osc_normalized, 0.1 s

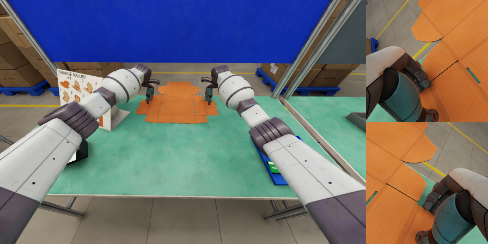R 998 -196 26, -20 1 -98, 98 -3 -20, 45, tips 21 25 153, 30 91 154, 6 91 154. L 1006 258 29, -18 20 -96, -98 2 19, 45, tips 22 -25 153, 29 -91 155, 6 -91 155. Base. Head 0 45. Camera 228 2 570, 70 0 -71, 0 -100 0

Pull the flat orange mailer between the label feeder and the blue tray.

[0.000, 0.000, 0.000, 0.000, 0.000, 0.000, 0.25, 0.000, 0.000, 0.000, 0.000, 0.000, 0.000, 0.000, 0.000, 0.000, 0.000, 0.000, 0.000, 0.000, 0.000, 0.000, 0.25, 0.000, 0.000, 0.000, 0.001, 0.006, -0.003, 0.000, 0.000, 0.000, -0.152, -0.046, -0.004, 0.000, 0.000]
